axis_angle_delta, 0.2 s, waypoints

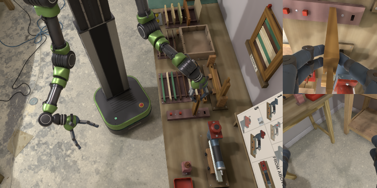R 516 -348 186, 74 37 -56, 41 -91 -6, 126, tips 0 -75 146, 12 74 147, -12 74 147. L 639 294 209, 32 -16 -94, 42 91 -1, 14, tips 0 17 144, 12 -14 146, -12 -14 146. Base. Camera 1074 -216 1395, -46 18 -87, 48 88 -7

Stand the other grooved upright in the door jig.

right position: 0.0 0.1 0.0; rotation: -0.30 -0.95 -0.04 0.1
left position: 0.0 0.1 3.2; rotation: 0.46 -0.89 0.02 0.6; gripper: 0.0; thumb: 0.0 -2.1 -1.1; index: 0.0 1.7 -0.7; middle: 0.0 1.7 -0.8
base: 0.0 0.0 0.0
